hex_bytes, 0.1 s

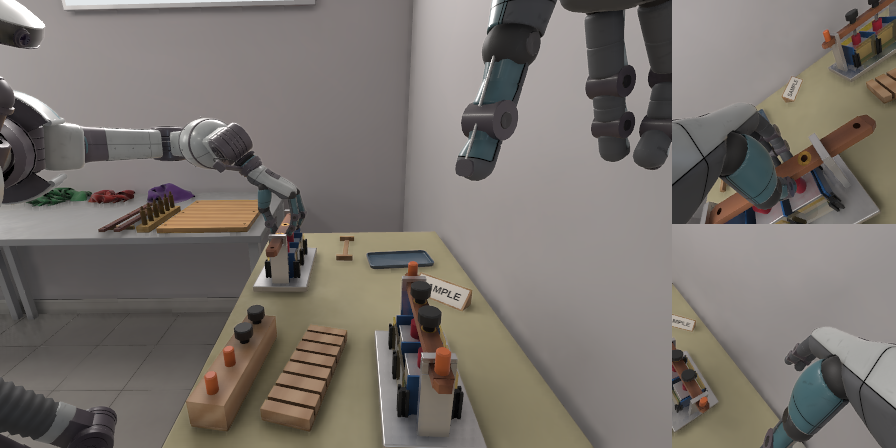R 153 31 247, 0 100 0, 93 0 37, 119, tips 21 -14 152, 30 130 154, 6 130 155. L -148 316 895, 3 100 1, -100 3 7, 20, tips 22 -37 153, 33 -78 154, 9 -78 154. Base. Camera 461, -1 32 95, 100 2 0

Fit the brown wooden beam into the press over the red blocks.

8008008008008008000008008008008008008008008008007E38047FF800800800F54800800800800800800800800800800800800
